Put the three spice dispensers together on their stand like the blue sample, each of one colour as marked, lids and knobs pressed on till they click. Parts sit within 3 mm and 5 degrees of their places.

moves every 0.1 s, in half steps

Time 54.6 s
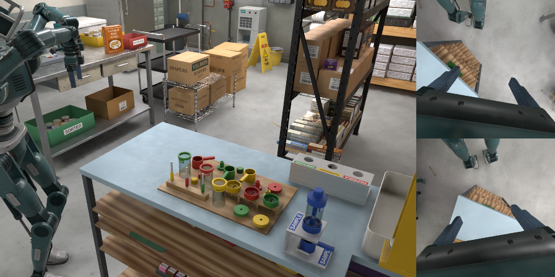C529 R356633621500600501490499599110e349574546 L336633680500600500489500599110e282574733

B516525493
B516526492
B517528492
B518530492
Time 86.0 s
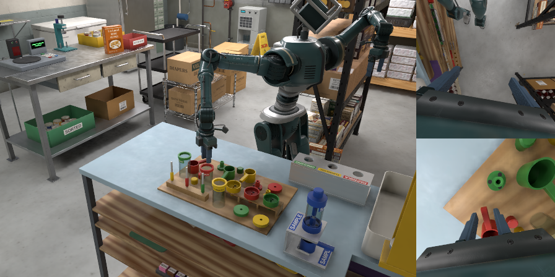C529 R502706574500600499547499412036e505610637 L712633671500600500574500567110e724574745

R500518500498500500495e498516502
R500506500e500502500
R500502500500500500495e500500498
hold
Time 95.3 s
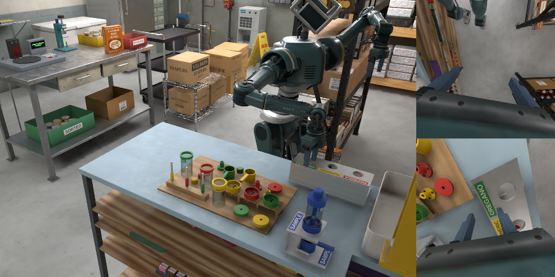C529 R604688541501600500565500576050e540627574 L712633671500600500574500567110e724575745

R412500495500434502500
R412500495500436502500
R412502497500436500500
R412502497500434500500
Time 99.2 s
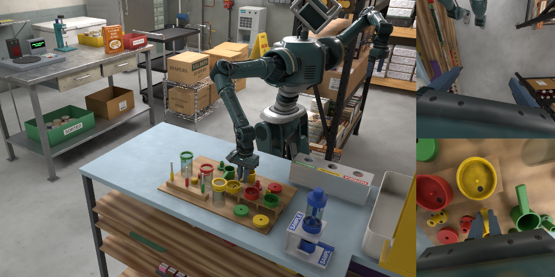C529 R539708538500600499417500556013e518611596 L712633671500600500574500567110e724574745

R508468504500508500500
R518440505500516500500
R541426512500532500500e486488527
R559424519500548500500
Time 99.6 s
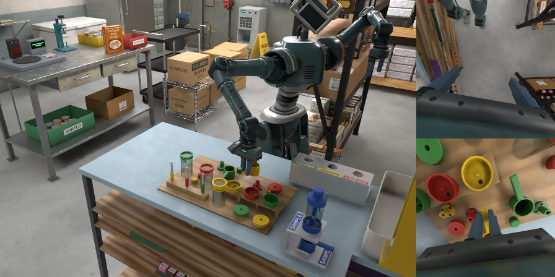C529 R544698539500600499425501567013e516609600 L712633671500600500574500567110e724574745

R571430522500556500500
R576440524502560500500
R578452523502564500500
R578462523502564500500
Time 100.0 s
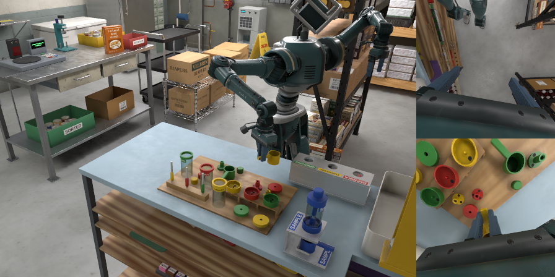C529 R560685544500600499461501592013e515608600 L712633671500600500574500567110e724575745

R578470523500564500500
R578478523500564500500
R578486523500564498500
R578492523500564498500
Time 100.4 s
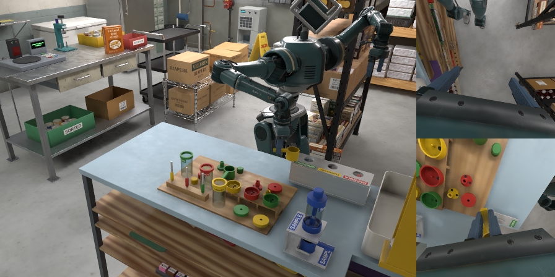C529 R575680549499600499501501600013e519611594 L712633671500600500574500567110e724575745

R578496523500564498500
R578498523500564500500
R578498523500564500500
R578498523500564498500
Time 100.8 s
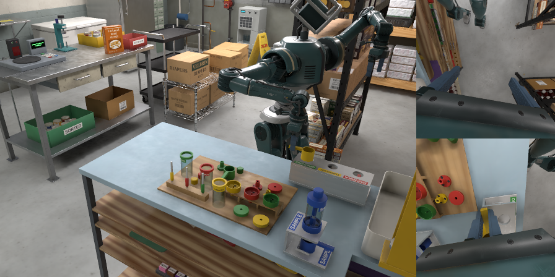C529 R592679554500600499547501588013e526618585 L712633671500600500574500567110e724575745

R578498523500564498500
R578498523500564498500
R578498523500564498500e560528456
R578498523500564498500
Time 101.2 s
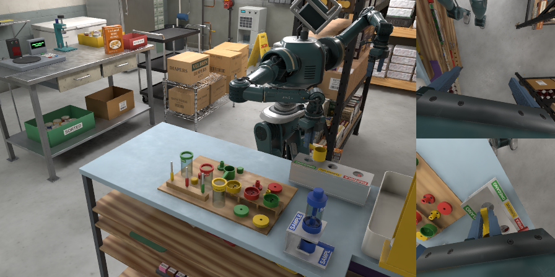C529 R611679560500600500585500553013e537625576 L712633671500600500574500567110e724574745

R578498523500564498500
R578498523500564498500
R578498523498564500500
R578498523498564500500
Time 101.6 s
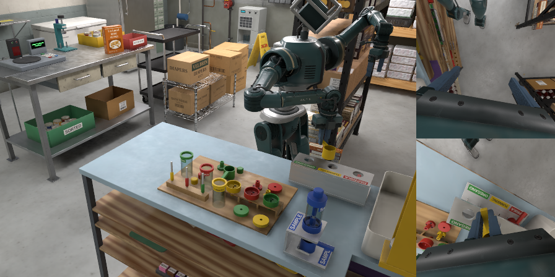C529 R627678565500600499600500508013e553631568 L712633671500600500574500567110e724574745

R578500523500562498500e581520477
R578504523500562498500e581516481
R576520524500562498500
R569540522498558498500
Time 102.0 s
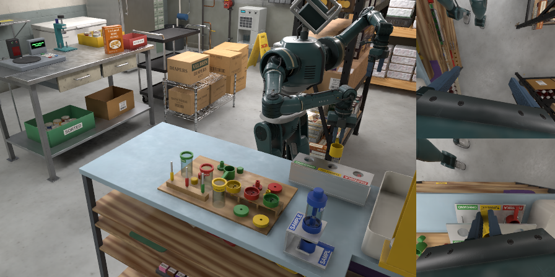C529 R644680570500600499593499463013e571636564 L712633671500600500574500567110e724575745

R545568515500538500500
R520588507500518500500
R504586502
R500570500
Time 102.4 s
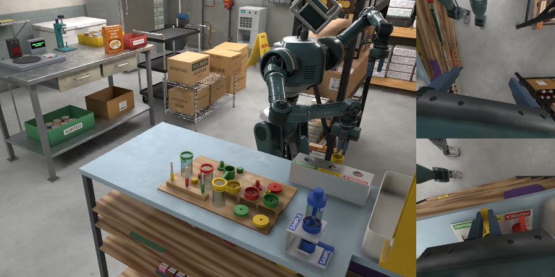C529 R650697572499600498584500446013e577644565 L712633671500600500574500567110e724575745

R500538500
R500514500
hold
hold
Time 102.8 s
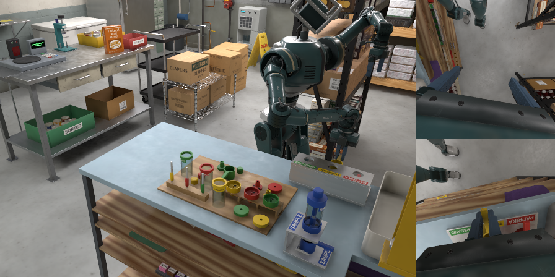C529 R650702572500600498584499446013e576646566 L712633671500600500574500567110e724575745

R491508488
R482518475
R480524469
R482524469
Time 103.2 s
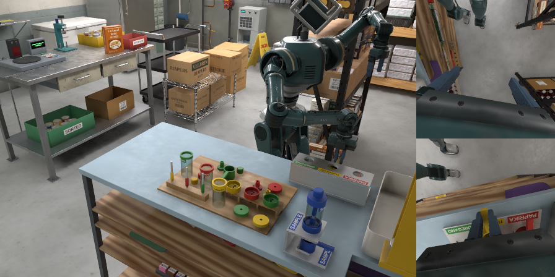C529 R648705568500600498584499446013e573646567 L712633671500600500574500567110e724575745

R480518467e482490499
R478512465
R478504465500500500500
R480502471
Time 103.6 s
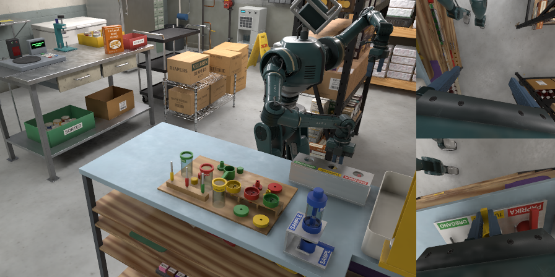C529 R643708561500600498584499447013e569644567 L712633671500600500574500567110e724575745

R487502477
R491502485
R496504492
hold
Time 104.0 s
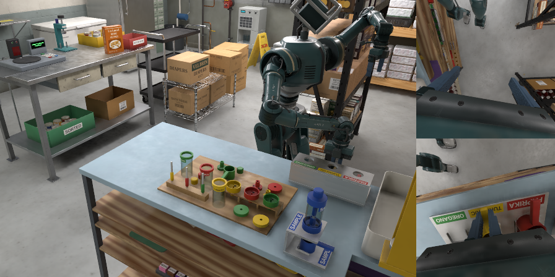C529 R641708557500600498585499447013e568644567 L712633671500600500574500567110e724575745

R500504500
hold
hold
R498500498
R496500498502500500500
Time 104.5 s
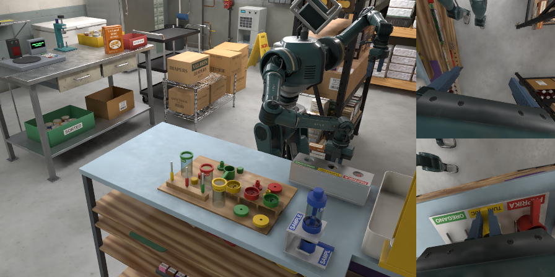C529 R641709557499600498585499447013e568644567 L712633671500600500574500567110e724575745

hold
R498500500500500502511
hold
R500500500500500500500
